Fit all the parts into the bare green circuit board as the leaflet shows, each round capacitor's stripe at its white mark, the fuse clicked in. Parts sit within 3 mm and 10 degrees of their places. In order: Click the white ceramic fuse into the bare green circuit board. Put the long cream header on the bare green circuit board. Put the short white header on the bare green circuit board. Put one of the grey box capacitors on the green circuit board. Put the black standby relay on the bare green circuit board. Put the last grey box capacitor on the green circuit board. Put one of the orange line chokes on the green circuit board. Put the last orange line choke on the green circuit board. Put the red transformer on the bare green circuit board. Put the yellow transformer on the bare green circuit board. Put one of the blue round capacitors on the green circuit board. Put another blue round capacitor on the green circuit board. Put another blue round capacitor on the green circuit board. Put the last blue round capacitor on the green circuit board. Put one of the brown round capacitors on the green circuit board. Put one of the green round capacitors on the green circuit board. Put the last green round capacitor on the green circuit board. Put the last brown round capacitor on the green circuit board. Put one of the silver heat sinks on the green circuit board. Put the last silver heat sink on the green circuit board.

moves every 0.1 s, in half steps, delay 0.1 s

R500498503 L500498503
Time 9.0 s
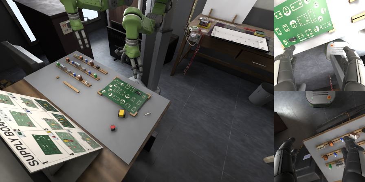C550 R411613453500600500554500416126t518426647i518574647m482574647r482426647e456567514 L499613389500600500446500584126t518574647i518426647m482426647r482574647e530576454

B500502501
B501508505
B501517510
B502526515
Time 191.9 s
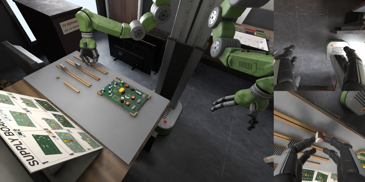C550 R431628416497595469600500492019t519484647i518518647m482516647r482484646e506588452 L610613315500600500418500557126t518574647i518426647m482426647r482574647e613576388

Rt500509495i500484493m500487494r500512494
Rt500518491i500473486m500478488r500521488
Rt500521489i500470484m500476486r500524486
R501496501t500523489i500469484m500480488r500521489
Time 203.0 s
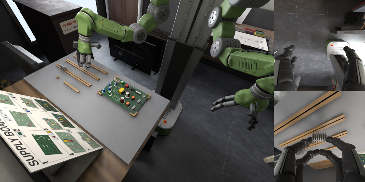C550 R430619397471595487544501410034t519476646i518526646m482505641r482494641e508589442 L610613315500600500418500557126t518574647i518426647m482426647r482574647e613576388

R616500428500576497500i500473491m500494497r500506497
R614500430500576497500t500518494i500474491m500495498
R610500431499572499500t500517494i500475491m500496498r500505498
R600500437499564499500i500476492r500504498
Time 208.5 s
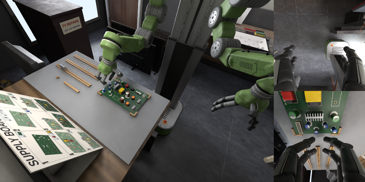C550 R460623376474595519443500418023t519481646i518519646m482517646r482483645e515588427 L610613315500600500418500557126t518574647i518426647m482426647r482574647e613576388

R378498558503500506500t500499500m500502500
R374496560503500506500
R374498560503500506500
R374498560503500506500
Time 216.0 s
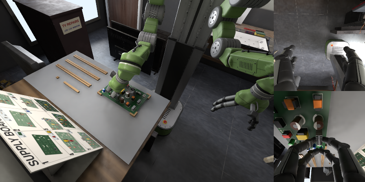C550 R477625353465591524443500418010t519487646i518513645m482503646r482493646e519585410 L610613315500600500418500557126t518574647i518426647m482426647r482574647e613576388

hold
hold
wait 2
R500502503
R500504503
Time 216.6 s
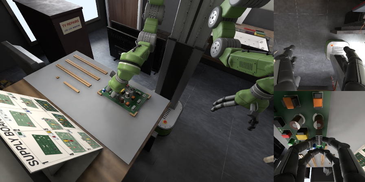C550 R476625353465591524443500418010t519487646i518513645m482503646r482493646e519585411 L610613315500600500418500557126t518574647i518426647m482426647r482574647e613576388

R500504503
R501504501
R500506503
R500506503
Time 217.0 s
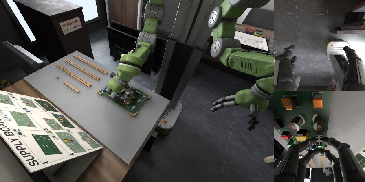C550 R476627353465591524443500418010t519487646i518513645m482503646r482493646e519586411 L610613315500600500418500557126t518574647i518426647m482426647r482574647e613576388

R500504503
hold
R500500503
hold
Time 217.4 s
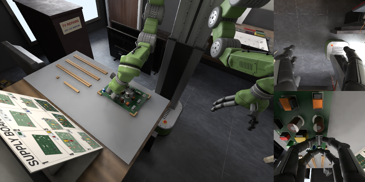C550 R476628353465591524443500418010t519487646i518513645m482503646r482493646e519586411 L610613315500600500418500557126t518574647i518426647m482426647r482574647e613576388

hold
R500498503t500516493i500477490m500476486r500523487
Rt500506498i500492497m500491496r500508496
Rt500499500i500501500m500501500r500499500
Rt500499500i500501500m500501500r500499500
R500498503t500498500i500501500m500502500r500499500
Rt500498500i500502500m500502500r500499500
R500492503t500494500i500505500m500506500r500494500
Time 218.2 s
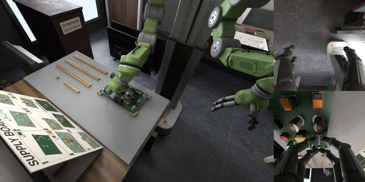C550 R476628353465591524443500418015t519485646i518515646m482506647r482491647e519586411 L610613315500600500418500557126t518574647i518426647m482426647r482574647e613576388

R503484503t500498500i500503500
R505466503497502497500t500493500i500507500m500514500r500489500
R511446503495506494500t500489500i500511500m500517500r500486500
R520430504491510487500t500484500i500516500m500520500r500483500
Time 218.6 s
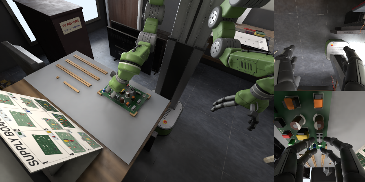C550 R477624353466591524443500418023t519480646i518520646m482512647r482485647e519585411 L610613315500600500418500557126t518574647i518426647m482426647r482574647e613576388

R528426504487514482500t500482500i500519500m500520500r500481500
R536430508483516478500t500484500i500518500m500519500r500482500
R543444509480520475500t500491500i500511500
R545466508480520475500t500497500i500504500
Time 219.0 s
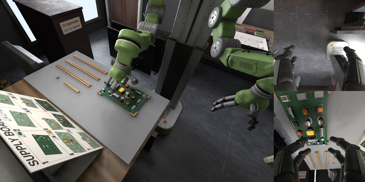C550 R483610353479596517436499423064t519460647i518539646m482536647r482464647e519571413 L610613315500600500418500557126t518574647i518426647m482426647r482574647e613576388

R541486506479518476500
R534496505483516481500t500501500i500499500
R525498504487512485500
R514498504492508491500
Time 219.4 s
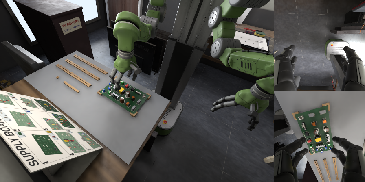C550 R492605354496600504426500432071t519456647i518544646m482543647r482458647e519569420 L610613315500600500418500557126t518574647i518426647m482426647r482574647e613576388

R505500503
R503500503499500499500
hold
hold
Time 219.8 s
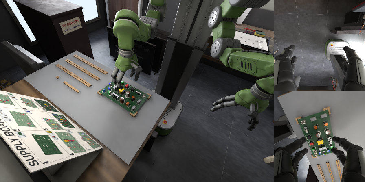C550 R494605354500600500424500435070t519457647i518543646m482543647r482458647e519570421 L610613315500600500418500557126t518574647i518426647m482426647r482574647e613576388

hold
hold
hold
hold
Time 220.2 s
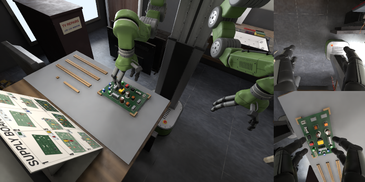C550 R494605354500600500424500435070t519457647i518543646m482543647r482458647e519571422 L610613315500600500418500557126t518574647i518426647m482426647r482574647e613576388

hold
hold
hold
hold
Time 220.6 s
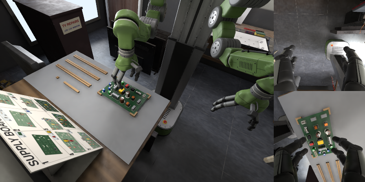C550 R494605354500600500424500435070t519457647i518543646m482543647r482458647e519571422 L610613315500600500418500557126t518574647i518426647m482426647r482574647e613576388

done
